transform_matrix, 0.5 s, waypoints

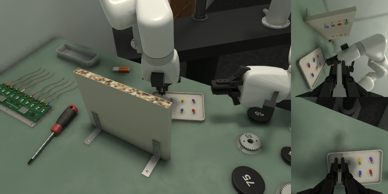R 487 -351 856, -24 11 -97, 38 92 1, 7. L 593 -218 917, -21 -98 0, -17 3 98, 10. Camera 997 -475 1339, -70 10 -71, 20 98 -6
right matrix: -0.893 0.382 -0.237 0.487 0.367 0.924 0.109 -0.351 0.261 0.010 -0.965 0.856; gripper: 0.007
left matrix: 0.962 -0.169 -0.214 0.593 -0.211 0.034 -0.977 -0.218 0.173 0.985 -0.003 0.917; gripper: 0.010

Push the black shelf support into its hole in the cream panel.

right matrix: -0.927 0.259 -0.272 0.521 0.224 0.962 0.154 -0.280 0.302 0.081 -0.950 0.921; gripper: 0.000
left matrix: 0.962 -0.169 -0.213 0.593 -0.210 0.034 -0.977 -0.218 0.173 0.985 -0.003 0.917
